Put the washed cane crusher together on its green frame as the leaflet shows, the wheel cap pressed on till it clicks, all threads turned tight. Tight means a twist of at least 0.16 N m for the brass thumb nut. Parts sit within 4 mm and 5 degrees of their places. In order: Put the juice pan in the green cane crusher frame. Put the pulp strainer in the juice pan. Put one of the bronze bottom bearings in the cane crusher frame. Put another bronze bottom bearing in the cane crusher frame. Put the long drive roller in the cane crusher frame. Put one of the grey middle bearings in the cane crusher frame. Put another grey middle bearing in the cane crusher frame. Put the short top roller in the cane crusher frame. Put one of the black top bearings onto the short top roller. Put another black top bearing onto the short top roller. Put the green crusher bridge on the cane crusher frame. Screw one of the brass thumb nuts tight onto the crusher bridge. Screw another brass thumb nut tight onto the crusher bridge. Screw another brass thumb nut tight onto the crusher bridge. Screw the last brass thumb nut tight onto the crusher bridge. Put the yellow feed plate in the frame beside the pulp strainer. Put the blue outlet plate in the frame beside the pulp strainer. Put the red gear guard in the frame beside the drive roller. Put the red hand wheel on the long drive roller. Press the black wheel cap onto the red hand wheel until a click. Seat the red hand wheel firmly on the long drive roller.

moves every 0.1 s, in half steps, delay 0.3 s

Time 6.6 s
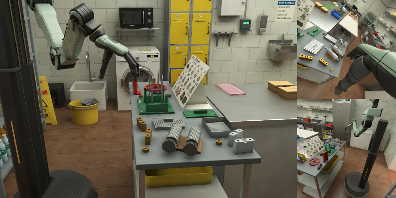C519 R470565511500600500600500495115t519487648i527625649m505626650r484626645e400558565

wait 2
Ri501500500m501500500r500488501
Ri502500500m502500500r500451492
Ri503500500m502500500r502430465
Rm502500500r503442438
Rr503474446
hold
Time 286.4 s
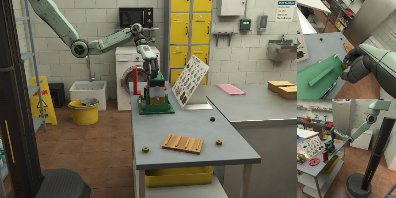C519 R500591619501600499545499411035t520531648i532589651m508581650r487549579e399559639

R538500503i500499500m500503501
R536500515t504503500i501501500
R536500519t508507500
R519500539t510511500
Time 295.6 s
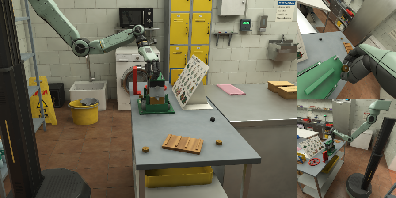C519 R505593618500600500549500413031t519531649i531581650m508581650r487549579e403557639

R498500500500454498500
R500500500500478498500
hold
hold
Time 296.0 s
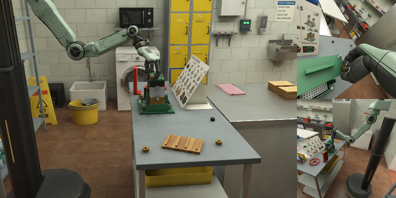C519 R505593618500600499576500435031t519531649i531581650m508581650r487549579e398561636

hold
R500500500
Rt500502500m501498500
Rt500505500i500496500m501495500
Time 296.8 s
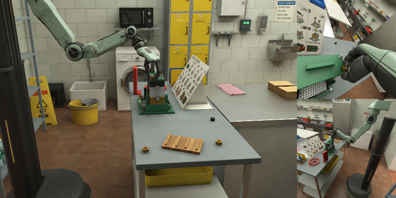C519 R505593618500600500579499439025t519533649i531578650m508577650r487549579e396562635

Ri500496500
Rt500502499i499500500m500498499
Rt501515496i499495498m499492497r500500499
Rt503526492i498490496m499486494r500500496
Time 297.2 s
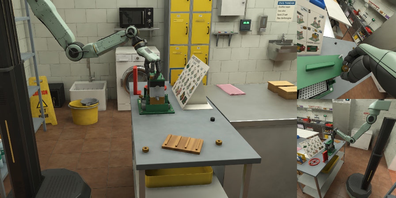C519 R505593618501600500579499439024t519532649i531575650m508575650r487549579e396562635

Ri498489496
Rr500500496
Rr500500497
Rt503527491i498488496m499487494r500500497
Rt503530489i498486495m499485493r500501497
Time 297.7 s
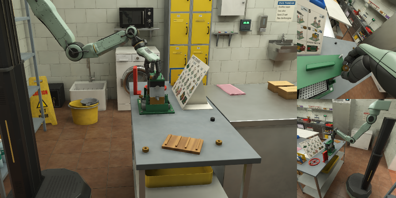C519 R505593618501600500579499439020t519535648i530574649m508573650r487549575e396562635

Rt504533488i498484495m499484493r500501497
Rr500501497
R500500500500516500500r500501497
R500500500500546500500
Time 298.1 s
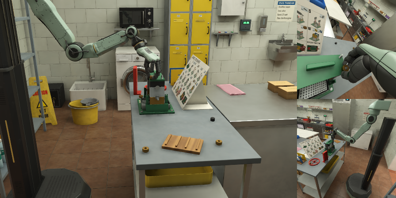C519 R505593618501600500579499439019t518535648i531574649m507573649r487550571e396562635

R500500500500562500500r499501498
R500500500500544500500t506530490i497486495m501486494r499501499
Rt508523493i498491497m501488495r500501499
Rt510526491i497490496m500486494
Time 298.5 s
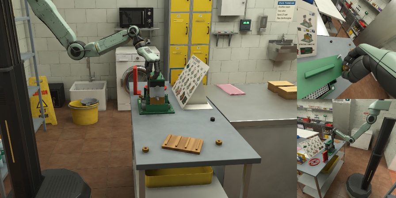C519 R505593618501600500560499420018t515536648i531572649m506573650r487551568e400559637

Rt510530490i497488496m499484493
R498500500500502502500t510533488i497486495m499483492
R498500500500510502500t510533488i497486494
R498500498500518500500i497485494
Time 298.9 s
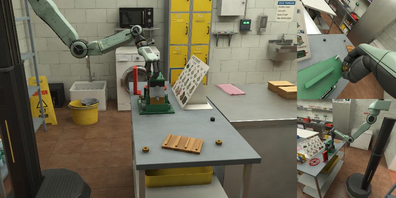C519 R505593618501600500554499416018t515536648i531572649m508573650r486552567e401558638

R498500498500524500500t511533488
R498500498500524500500
R498500500500524500500
R498500500502524500500
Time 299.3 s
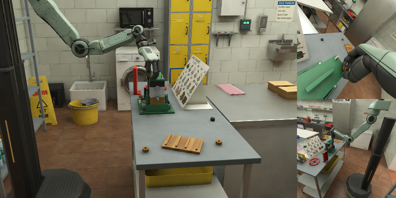C519 R505593618501600500546499411018t515536648i531572649m508573650r486552567e403557639

R498500500502524502500t513533488m499482492
R498500500500524502500
R498500500500524500500
R498498500500526500500
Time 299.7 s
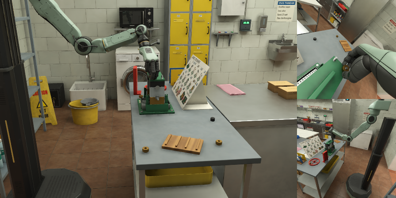C519 R505593618501600500528500404018t515536648i531572649m508574650r486552567e408553640

R498500500500526500500
R498500500500524500500t514533487
R496500499500524500500
R496500499502526500500t517533487m499481491
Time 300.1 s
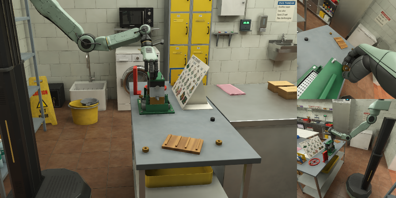C519 R505593618501600499511499401018t514536648i531571649m508574650r486552567e412549641

R498498500502526500500
R500498500500524502500
R500498500500516502500
Rt519533487i496485494
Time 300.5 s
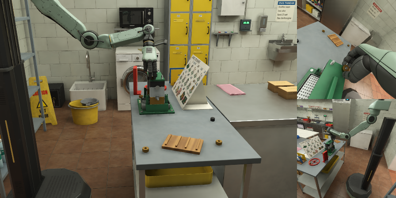C519 R505593618501600500496500400017t513537647i532572649m508573650r486552567e415546642

hold
Rt521533487
hold
hold
Rt510518495i498491497m500492496
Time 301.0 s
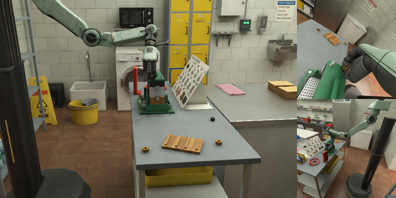C519 R505593618500600499488499401017t513537647i532572649m508573650r486552567e419542642

R504496499t498500500i500499500m500502501
hold
R504492501t499500500i500500499m500502501
R502482500t501500500m500502500
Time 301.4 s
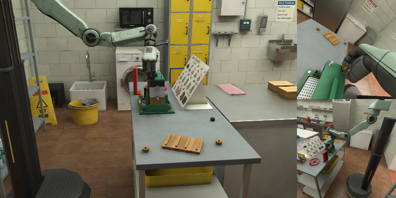C519 R504593618500600500488499401017t515536648i532574649m508572649r486552567e419542642

R502470500t501500499i500501499
R500450500500498500500t501496499i500505500m500505499r500500501
R500434502500494500500t503493500i500509501m500509499r500498506
R503424508502482500500t505491501i499512501m500511500r500497508
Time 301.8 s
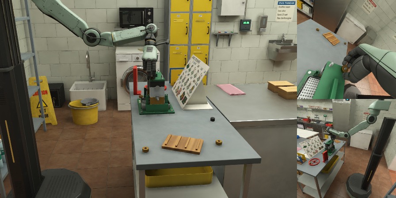C519 R505590618500600500487500401021t512534648i532574649m508575651r486552567e419542642

R508424517502470502500t505492501i499511501m500510500r500497508
R512434532501466504500i499506501r500499506
R518446545501464504500r500500504
R519460553500464502500t501499500
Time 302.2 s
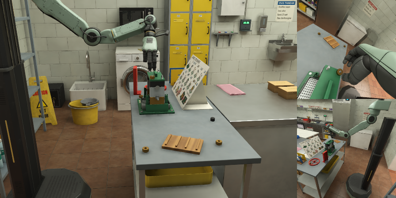C519 R506576619500600500496500400040t517526648i531585650m508585650r487549574e420541643

R516472557500464502500
R509482560502464502500r500500501
R505486561502464502500
R499492561500464502500
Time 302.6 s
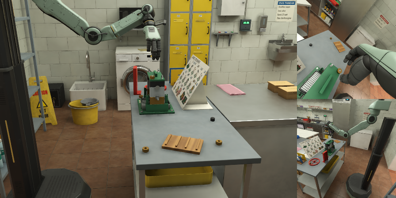C519 R509565627498600500520501402047t519523648i531589650m508589650r487548579e420540646

R495498562500464502500
R491504561500464502500
R490506557500464502500
R488512557502464502500
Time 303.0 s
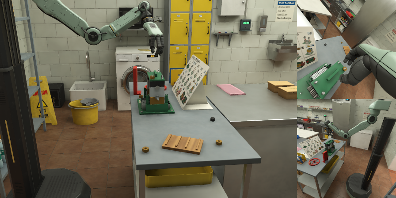C519 R510562642496600499549502413047t519523648i531589650m508589650r487548580e417543652

R486518553502464502500
R485524550502464502500
R483528548500466502500
R482534544500466502500
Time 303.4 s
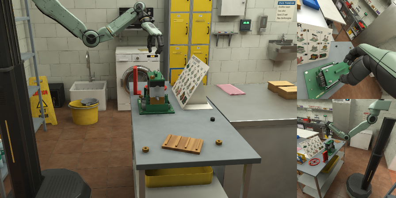C519 R508564654494600498569502428047t519523648i531589650m508590650r487548580e413546655

R482538540502464502500
R483542536502464502500
R481546532502464502500
R482548530502464500500
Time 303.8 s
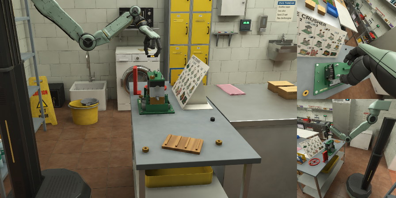C519 R504570664493600495586503449047t519523648i531589650m508590650r487548580e407551656

R484550526502464500500
R482554524502464500500
R483556520502466500500
R483558518504466501500
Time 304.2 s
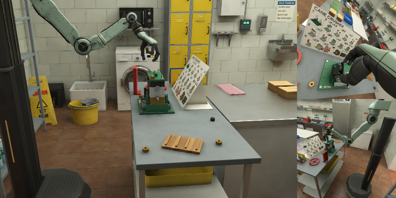C519 R500580672493600494597505474047t519523648i531589650m508590650r487548580e399557654

R484562516504464501500
R484564516504464499500
R484568514504466499500
R484572514504466499500
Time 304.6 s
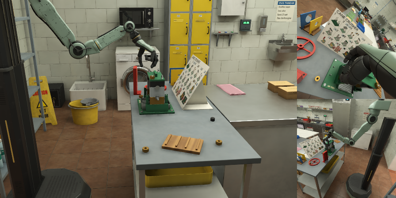C519 R496592677494600493600506501047t519523648i531589650m508590650r487548580e392562651

R486576512507464497500
R484586510507464497500
R487590508507466497500
R489586506507472497500
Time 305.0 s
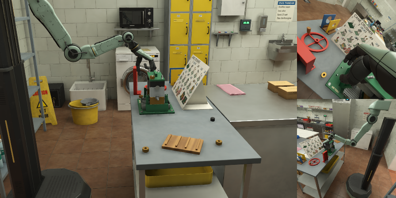C519 R493609681497600494595505532047t519523648i531589650m508590650r487548580e385567647

R492576503507478497500
R494562501504484499500
R498546500502492498500
R500530500502496498500
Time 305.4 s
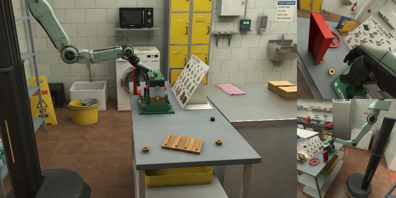C519 R490627683500600498584501554047t519523648i531589650m508590650r487548580e383568645

R498518500
R500508500500500500500
hold
hold
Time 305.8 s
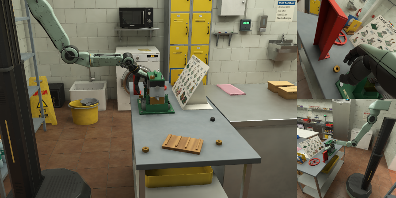C519 R489636683500600500581500559047t519523648i531589650m508590650r487548580e384567644

hold
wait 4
R490508513t500503500i500495499m500497500
R480520523t500504500i500494499m500495500
R483530520t500504500i500494500
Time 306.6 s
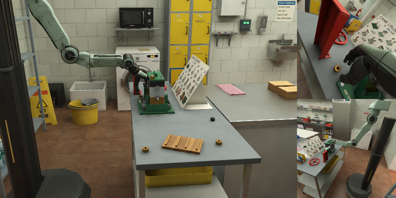C519 R489637683500600500581500559047t519523648i531589650m508590650r487548580e384567644

R490534513t500503500i500496500m500495500
R495528505t500503500i500496500m500495500
R500518500t500503500i500495500m500495500
Rt500503500m500495500
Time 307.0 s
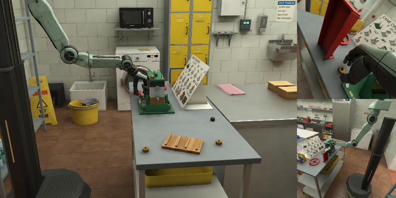C519 R487641686500600500581500559039t519526648i531583650m508585650r487548580e383568645

R500502500t500503500i500496500m500495500
Rt500504500i500495500m500495500
Rt500504500i500495500m500495500
Rt500504500i500495500m500495500
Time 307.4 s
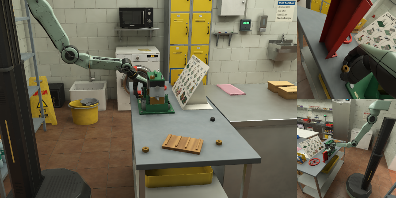C519 R486646687500600500581500559030t520529648i531578650m508579650r487548580e383568646

Rt500502500i500499500m500499500
Rt500507498i499498498m500498498r500500498
Rt501512497i499496498m500496497r500500496
Rt501513497i499495498m500495497
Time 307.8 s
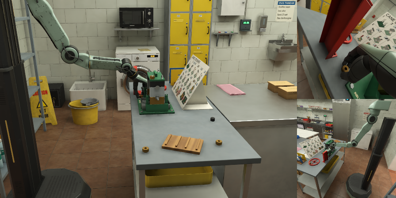C519 R486646687500600500581500559023t520532649i531574650m508574650r487548580e383567646

Ri499494499m500494498r500500496
R500496500r500500497
R500484500r500500497
R500468500r500501497
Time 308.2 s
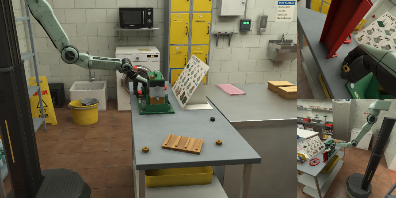C519 R486646687500600500581500559021t520534648i531574650m508574649r487548576e383568646

R498450498500498502500
R495436491500494502500i499494498r500501497
R487422478500484500500
R481416463500478500500r500501497
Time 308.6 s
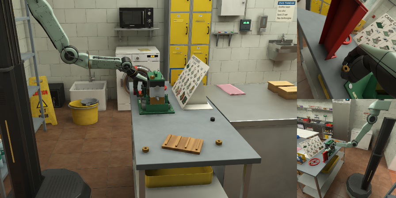C519 R486642687501600500581500559021t520534648i531574650m508574650r487549572e382568645

R478414454502474502500
R479414450500470502500
R487414450500466502500r500501499
R497414451500466502500
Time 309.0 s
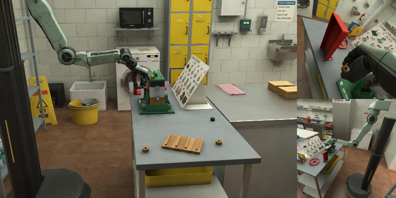C519 R484626683501600500575499567021t519534648i531573650m508574650r487550569e379569643

R513416453500466502500
R531416456499468504500
R546420460499470504500
R558426464500472502500
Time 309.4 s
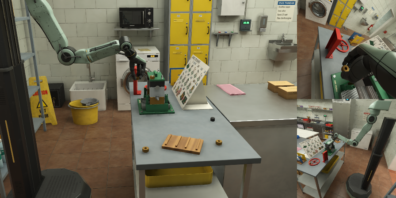C519 R481607672501600500557499582021t519534648i531573650m508574650r486551567e383568638

R557438468500476502500
R552452473500482502500
R543474482500490500500
R534490487500496500500
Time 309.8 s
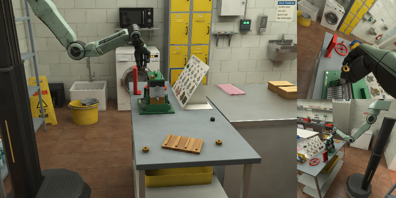C519 R491589662500600500534500594021t519534648i531573650m508574650r486551567e405555634

R520502491
R509508495
hold
R500502500
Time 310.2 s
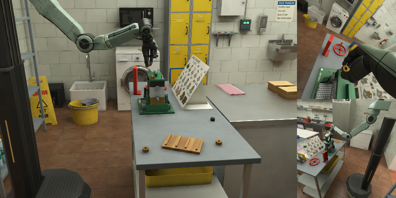C519 R500584658499600500528500596021t519534648i531573650m508574650r486551567e414547632

hold
hold
R500500500500498498500
R502504500
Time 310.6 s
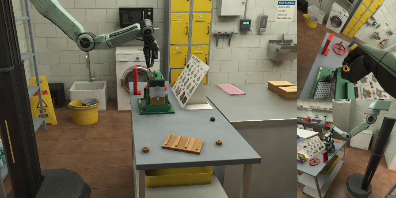C519 R501585658500600500528500596021t519534648i531573650m508574650r486551567e414548632

R502508500502498498500
R500510500
R500510498502500498500
R500510500
R500512500
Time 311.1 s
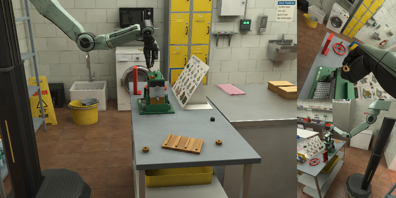C519 R501587658501600501526499596021t519534648i531573650m508574650r486551567e414548632

R498510500
hold
R500500500
hold
